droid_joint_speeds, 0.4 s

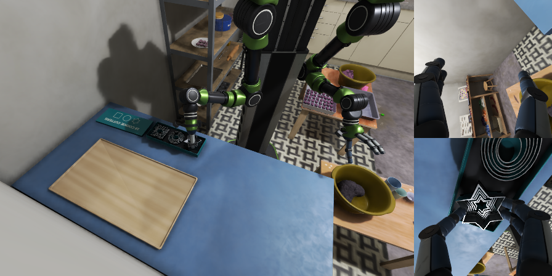R joints 68 -15 127 38 -96 116, 251 -464 850, 0 0 -100, -100 -9 0, 62, tips 0 -40 145, 12 39 146, -12 39 146. L joints 9 -35 140 0 -73 -1, 421 274 941, 94 14 -32, -31 -5 -95, 126, tips 0 75 145, 12 -74 147, -12 -74 147. Torso joints 614. Base. Camera 869 -416 1612, -64 3 -77, 2 100 1

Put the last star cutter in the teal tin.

[0.00, 0.00, -0.02, 0.00, 0.02, -0.01, 0.63, 0.000, 0.000, 0.000, 0.000, 0.000, 0.000, 0.000, 0.000, 0.000, 0.00, 0.00, 0.00, 0.00, 0.00, 0.00, 0.00, 0.000, 0.000, 0.000, 0.000, 0.000, 0.000, 0.000, 0.000, 0.000, 0.000, 0.000, 0.000, 0.000]
